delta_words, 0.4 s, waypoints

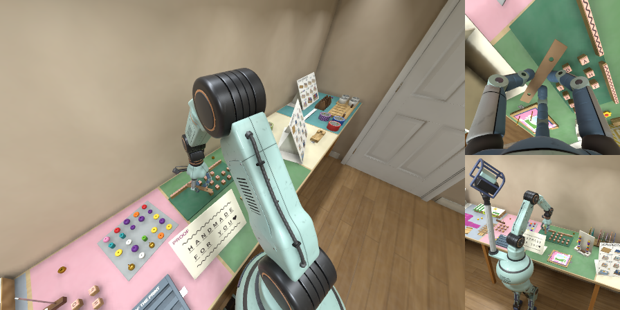R -157 611 452, -4 100 -8, 28 9 95, 24, tips 0 -23 147, 14 9 147, -17 10 146. Base. Camera 741, 0 67 74, 100 0 0

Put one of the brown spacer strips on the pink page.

R right 135 down 8 away 46 tipaway 4 cw 12 close 15t500503499i499498499m501499500
